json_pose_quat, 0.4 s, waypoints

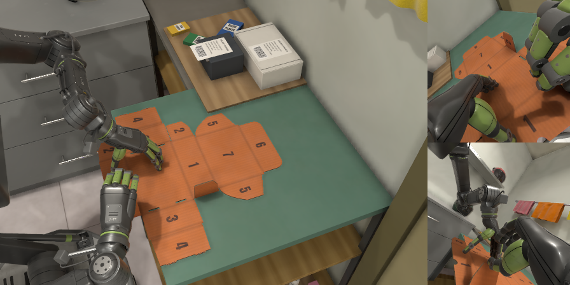R 302 -91 852, 29 76 -58, 21 54 81, 38, tips 15 20 125, 21 73 126, 4 73 125, -12 74 122, -28 76 109. L 359 3 781, -6 -11 -99, -98 18 4, 96, tips 15 12 123, 22 -106 124, 4 -106 125, -13 -107 122, -28 -105 102. Base. Camera 306 -730 1728, 22 60 -77, 93 -36 -1
{"right": {"position": [0.302, -0.091, 0.852], "rotation": [0.081, 0.163, 0.874, 0.451], "gripper": 0.038, "thumb": [0.015, 0.020, 0.125], "index": [0.021, 0.073, 0.126], "middle": [0.004, 0.073, 0.125], "ring": [-0.012, 0.074, 0.122], "little": [-0.028, 0.076, 0.109]}, "left": {"position": [0.359, 0.003, 0.781], "rotation": [0.059, 0.639, -0.766, 0.025], "gripper": 0.096, "thumb": [0.015, 0.012, 0.123], "index": [0.022, -0.106, 0.124], "middle": [0.004, -0.106, 0.125], "ring": [-0.013, -0.107, 0.122], "little": [-0.028, -0.105, 0.102]}, "base": [0.000, 0.000, 0.000]}

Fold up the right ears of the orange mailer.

{"right": {"position": [0.305, -0.092, 0.849], "rotation": [0.080, 0.163, 0.874, 0.451], "thumb": [0.014, 0.020, 0.125]}, "left": {"position": [0.356, 0.004, 0.768], "rotation": [0.077, 0.638, -0.766, 0.005], "index": [0.021, -0.105, 0.124], "middle": [0.005, -0.112, 0.125]}}
